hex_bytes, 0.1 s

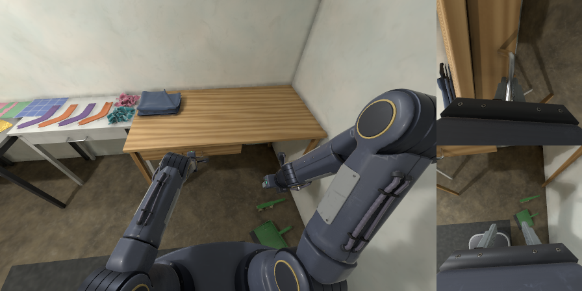R 234 674 361, -3 94 34, 100 0 10, 55. L -163 883 668, -7 64 76, 7 76 -64, 12. Base. Head -6 49. Camera 1598, 0 75 66, 100 0 0

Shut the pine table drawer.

800800800800800800803800800800800800800C1A800800800800800
